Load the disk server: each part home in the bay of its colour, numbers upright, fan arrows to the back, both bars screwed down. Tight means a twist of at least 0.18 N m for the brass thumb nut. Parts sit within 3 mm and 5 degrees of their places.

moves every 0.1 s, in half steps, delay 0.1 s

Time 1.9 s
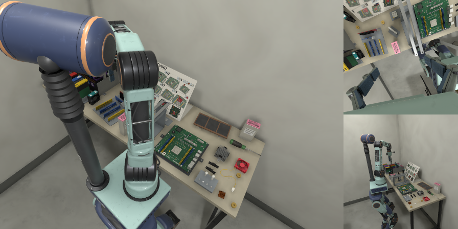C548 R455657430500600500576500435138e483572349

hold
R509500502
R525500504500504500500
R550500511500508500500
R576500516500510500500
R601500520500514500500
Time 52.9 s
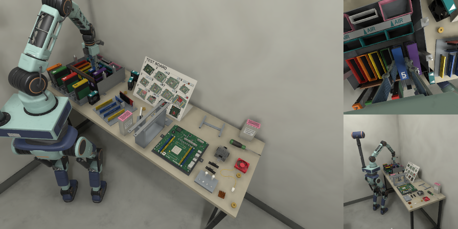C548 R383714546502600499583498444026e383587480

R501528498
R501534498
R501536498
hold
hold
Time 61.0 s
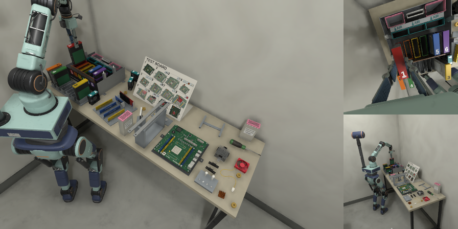C548 R347685570500600499583499444026e365590488

hold
hold
hold
R501504498
R502512497
R502520497
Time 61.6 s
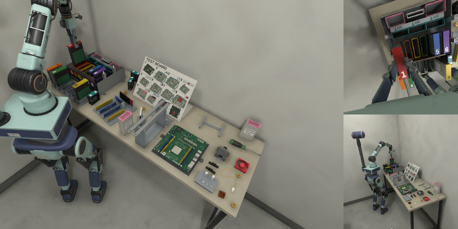C548 R346685570500600500583500444026e365591488

R500524497e507510508
R498524499
R500526500
R500534500
R500544500
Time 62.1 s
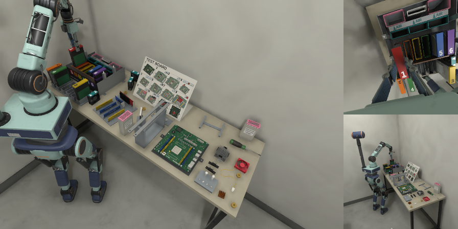C548 R347692570500600499583499444026e366593490

R501554498
R500556500
R500552500
R500550500
R501538498
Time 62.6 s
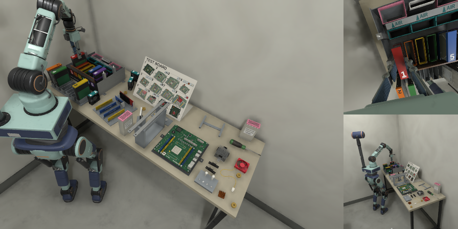C548 R347707570500600500583499444026e366599494

R501528498
R500522500
R500522500
R500526500
R501532498
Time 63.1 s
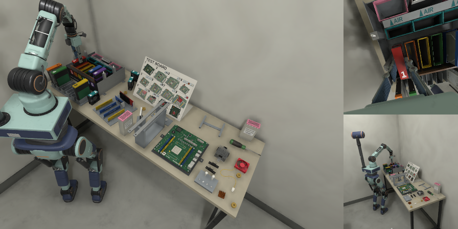C548 R347715570500600500583500444026e365602497

R501534498
hold
hold
R503520500
R503510500
R503502500
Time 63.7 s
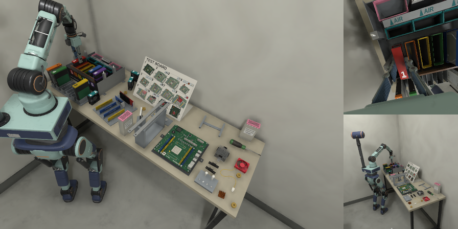C548 R346715570500600500583500444026e365602496

R503500500498500499510
R503498500498500499507
Re509504502
hold
hold
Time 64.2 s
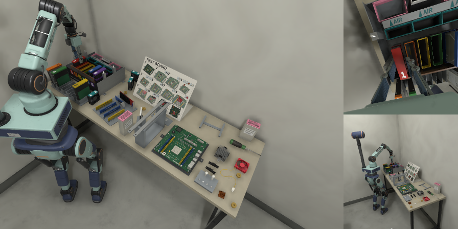C548 R347715570501600500583499444033e366602496

hold
hold
hold
R500502500
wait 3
R500486500
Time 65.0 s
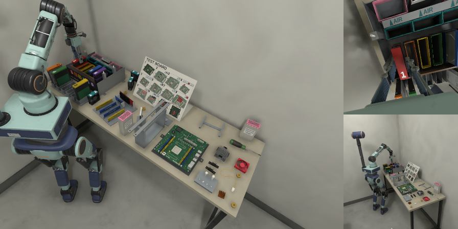C548 R347715570501600499583499444033e366602496

R500468500
R500444500
R498430499499500502508
R493436489
R484452475500500500500
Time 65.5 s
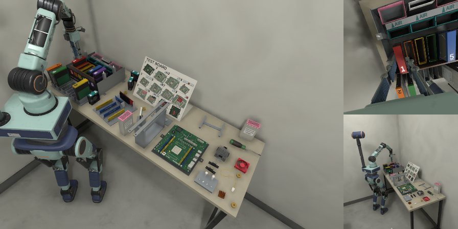C548 R347704570500600499583499444033e366597493

R468472447
R453486420
R442494402
R438498398
R443504404499498502500
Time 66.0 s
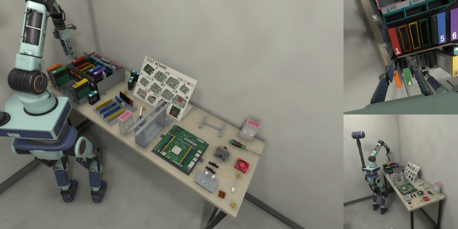C548 R337696553501600500583500444041e363583481

R450508415e487468462
R464518436e492482478
R478526463
R488530483
R497524495
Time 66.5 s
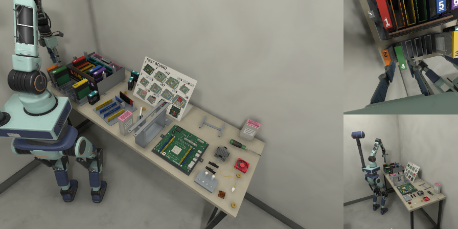C548 R325700533500600500583500444041e358575473

R502514501
R502504501
hold
hold
hold
R502514501
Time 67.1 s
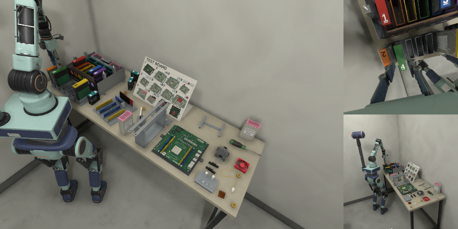C548 R325703532500600500583500444041e358577474

R502528501
R502540501500502500500
R502546501
R500538500
R500526500
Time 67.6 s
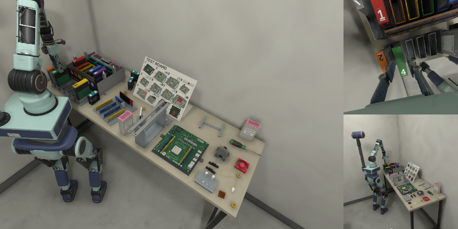C548 R325713533500600499583500444041e357580479

R500512500
R500504500
hold
R500500500501500498476
hold
hold
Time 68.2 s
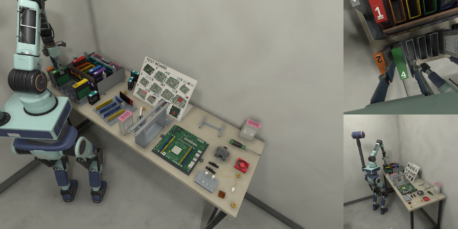C548 R325715533500600500583500444040e356582481

hold
hold
hold
hold
hold
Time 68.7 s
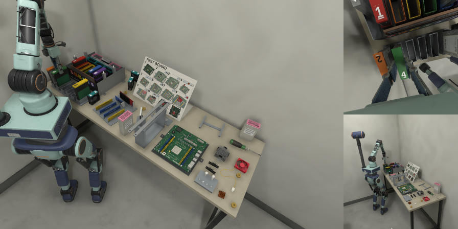C548 R325715533500600500583500444026e356582480

R500486500
R500468500
R500438500
R500410500
R502390501e516460447
R508380503
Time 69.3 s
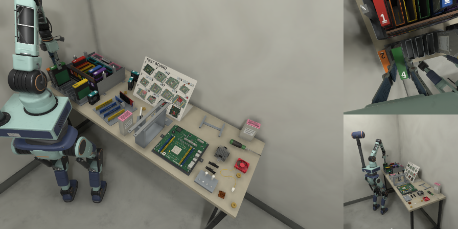C548 R325703533501600500583499444026e357576474

R527386511
R546400519
R573426529
R596450537502500501500
R609472539
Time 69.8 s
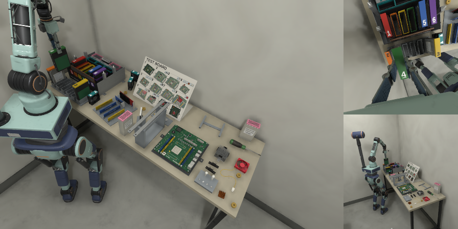C548 R335676537500600500583500444026e362569462

R612486542
R609496542
R602500539
R585508531e538522522
R564520522
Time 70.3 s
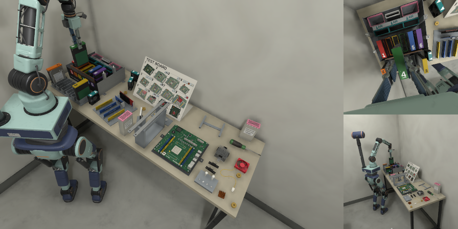C548 R365673548499600500583500444026e372572466

R534534511
R512544504
R502538501
R500524500
R498510499
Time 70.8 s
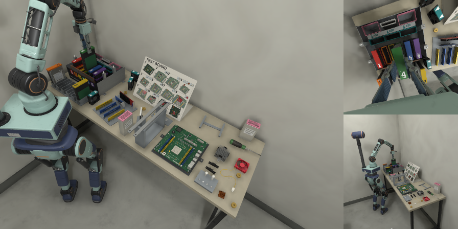C548 R374682551500600500583500444026e377577471

R498500499
hold
hold
hold
R500504500
R500512500
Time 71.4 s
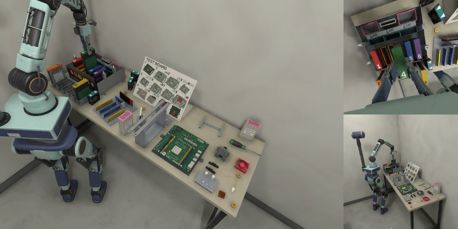C548 R374684551500600500583500444026e377578471

R500520497
R500524497
R500526500
R500526500
R500534500
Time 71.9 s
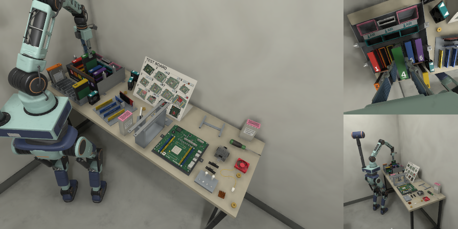C548 R374691551500600500583500444026e378579474

R498542499
R498550499
R500556500
R500556500
R500554497
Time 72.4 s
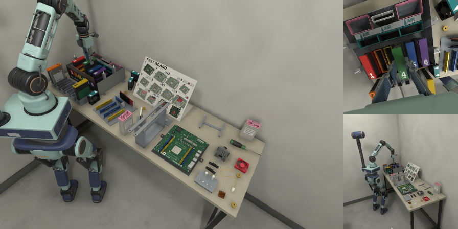C548 R374705551500600500583500444026e379584479

R500542497
R500530500e508518516
R500524500e507516513
R500522500e503514512
R501530498500500500500e501516511
